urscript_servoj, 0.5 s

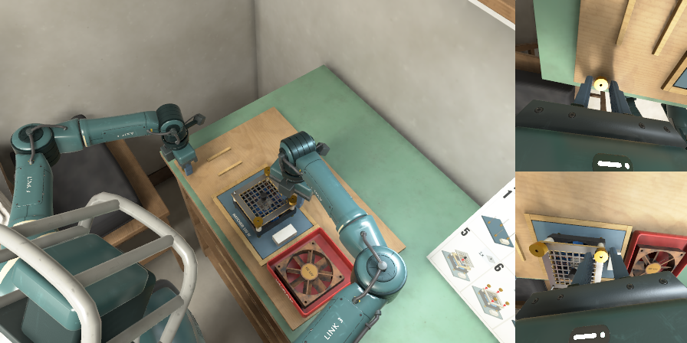R joints 93 17 -92 76 -86 89 64, 522 -56 910, -1 0 -100, -9 -100 0, 31. L joints 86 50 -96 91 -93 80 16, 501 276 833, 1 0 -100, -42 -91 0, 31. Torso joints 333. Base. Camera 39 -272 1854, 45 30 -84, 51 -86 -3
servoj([1.6191, 0.3045, -1.6111, 1.3330, -1.5096, 1.5583, 1.1220]) # right
rq_move(183) # right
servoj([1.5034, 0.8773, -1.6838, 1.5833, -1.6205, 1.3996, 0.2847]) # left
rq_move(183) # left
set_torso([0.333])
set_base([0.000, 0.000, 0.0000])

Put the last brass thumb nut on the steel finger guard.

rq_move(214) # left
